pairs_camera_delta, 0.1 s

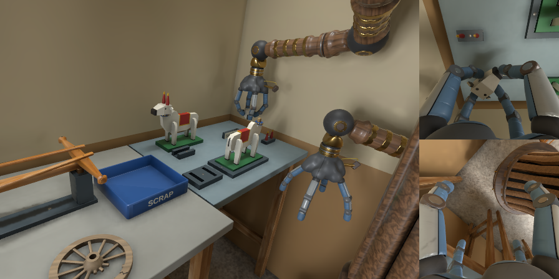R 353 208 860, -11 91 39, -63 24 -74, 195, tips 0 -110 179, 109 0 179, 0 109 179, -109 0 179. L 185 -123 1185, -12 91 40, -1 40 -92, 69, tips 0 43 179, 29 0 176, 0 -45 180, -27 0 176. Base. Camera 1273, 11 -91 -39

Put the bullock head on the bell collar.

R: position x=+0 y=+0 z=+0 thumb thumb_x=+0 thumb_y=+0 thumb_z=+0 | L: position x=+4 y=-6 z=-29 rotation rx=+1.2 ry=-15.5 rz=-6.9 grip=-15 thumb thumb_x=+0 thumb_y=-10 thumb_z=-4 index index_x=-3 index_y=-1 index_z=-1 middle middle_x=+1 middle_y=+16 middle_z=-5 ring ring_x=+3 ring_y=+0 ring_z=-1 | base forward=+0 left=+0 turn_left=+0.0
